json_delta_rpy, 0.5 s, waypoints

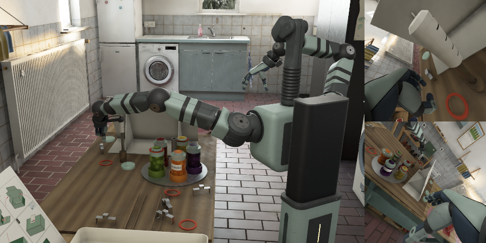R 353 -58 333, 0 -1 -100, 63 78 -1, 81, tips 13 -10 103, 18 89 104, 3 90 105, -11 90 102. L 563 585 110, 0 1 -100, -99 13 0, 12, tips 14 -22 91, 14 -56 92, 5 -37 62, -8 -34 56. Base. Camera -1021 919 720, 87 -39 -31, -41 -91 0

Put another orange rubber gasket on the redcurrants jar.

{"right": {"position": {"x": 0.2, "y": 0.0, "z": -0.1}, "thumb": {"thumb_x": 0.0, "thumb_y": 0.1, "thumb_z": 0.0}, "index": {"index_x": 0.0, "index_y": -0.1, "index_z": 0.0}}, "left": {"position": {"x": -0.1, "y": -0.8, "z": -101.2}, "rotation": {"roll": -0.7, "pitch": -0.4, "yaw": 0.5}, "thumb": {"thumb_x": 0.0, "thumb_y": -1.1, "thumb_z": 0.0}, "index": {"index_x": -0.5, "index_y": 0.4, "index_z": 0.0}, "middle": {"middle_x": 0.0, "middle_y": -0.2, "middle_z": 0.2}, "ring": {"ring_x": 0.0, "ring_y": 0.0, "ring_z": 0.1}}, "base": {"forward": 0.0, "left": 0.1, "turn_left": 0.0}}
